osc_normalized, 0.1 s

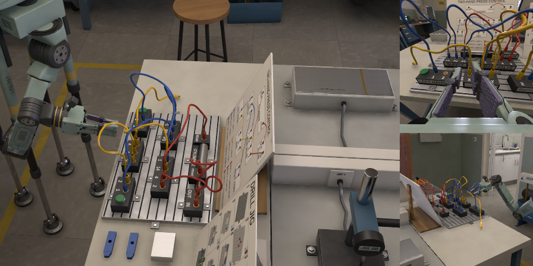R 681 -126 116, 73 63 -27, 65 -76 -1, 20. Base. Camera 1672 -865 1199, -48 56 -68, 77 64 -2

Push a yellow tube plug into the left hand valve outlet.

[-0.072, 0.073, 0.023, -0.089, 0.139, -0.132, 0.67, 0.000, 0.000, 0.000]
